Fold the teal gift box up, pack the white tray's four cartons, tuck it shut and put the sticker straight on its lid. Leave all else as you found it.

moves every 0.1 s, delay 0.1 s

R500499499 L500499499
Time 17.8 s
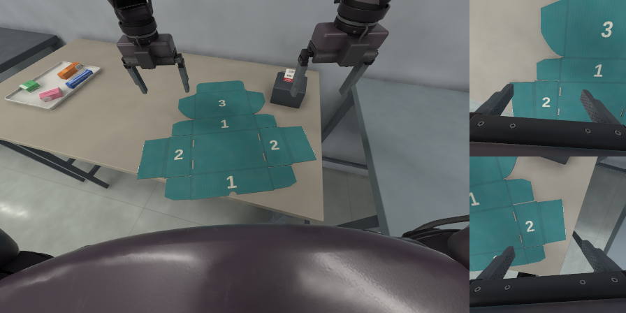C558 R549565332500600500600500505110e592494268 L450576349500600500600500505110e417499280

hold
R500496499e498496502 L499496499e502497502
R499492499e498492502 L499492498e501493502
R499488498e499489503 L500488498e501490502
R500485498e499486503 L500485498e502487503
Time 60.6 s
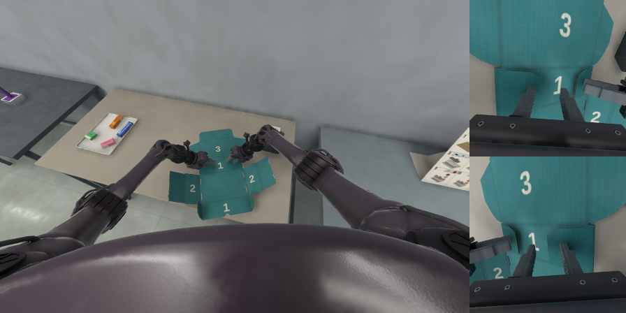C558 R493695358442581501580558514039e556601297 L467694353555581520581442513040e412610272

R510475499501500493500 L492475497499500506500
R519469501502500490500 L484469496499500510500
R526473502502500487500 L477474494497500513500
R525491502501500481500 L476491494495501519500
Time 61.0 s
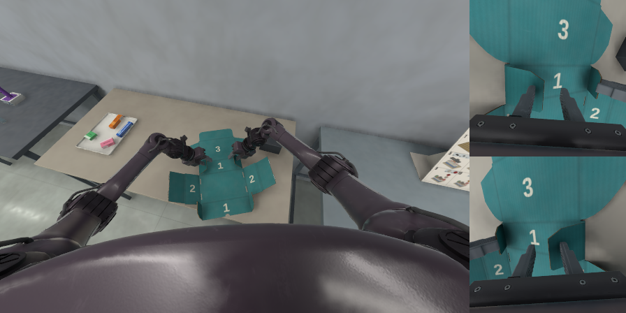C558 R498685358452587502587548514040e566602294 L462685351545587518587452514040e407608269

R521509502501499476500 L478509496493501523500
R518515503500499476500 L482515498492501523500
R515512503500499479482 L485513498493501520482
R511508501500499484500 L490508497495501515500
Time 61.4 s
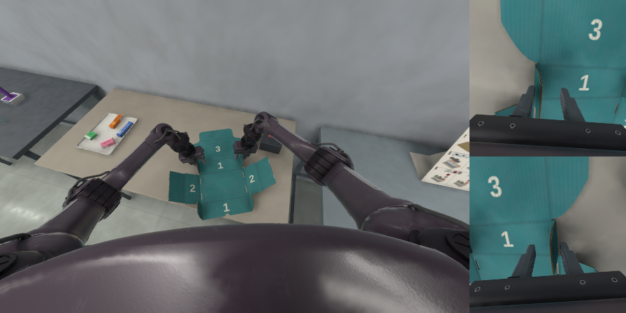C558 R507688360483598503597517515040e562598298 L453688350515598509597484516040e409604277

R508504498500499490500 L494504496497500510500
R505501497501500495500
hold
R501499498500500500500 L501499499500500500500
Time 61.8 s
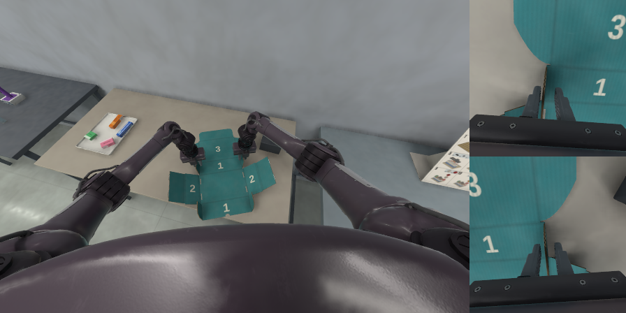C558 R510690360496600503599503516022e555596300 L450690350503600505599496516022e414603281

hold
hold
hold
hold
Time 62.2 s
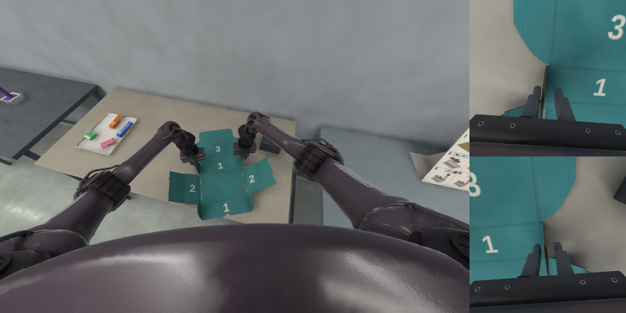C558 R510690360496600503599504516022e555595300 L450690350503600504599496516022e414602281

hold
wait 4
R501498497
hold
L501499499
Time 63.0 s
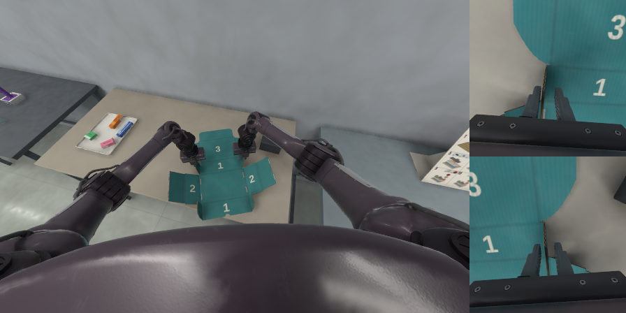C558 R510690360496600503599504516022e555596300 L450690350503600504599496516022e414602281

hold
hold
R501499499500500500478
hold
hold
